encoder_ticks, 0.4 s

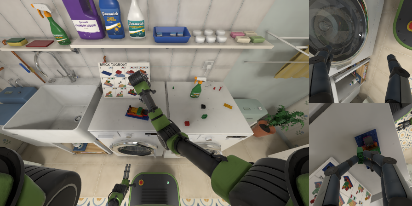R joints -33 40 81 -31 -100 -131, 619 68 988, -8 2 -100, -88 46 8, 9, tips 0 -13 145, 12 13 146, -12 13 146. L joints -7 -34 74 -2 -33 8, 202 221 511, 72 0 -69, -69 0 -72, 126, tips 0 75 145, 12 -74 147, -12 -74 147. Torso joints 595. Base. Head 0 52. Camera 108 2 1595, 62 0 -78, 0 -100 0
1676,2504,2964,1692,909,556,9,0,-13,145,12,13,146,-12,13,146,1969,1661,2884,2030,1667,2141,126,0,75,145,12,-74,147,-12,-74,147,595,0,0,2048,2049,2634

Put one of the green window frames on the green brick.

1640,2502,2920,1752,1013,484,0,0,12,132,12,-9,135,-12,-9,135,1965,1661,2884,2029,1667,2146,126,0,75,145,12,-74,147,-12,-74,147,596,0,0,2048,2049,2634
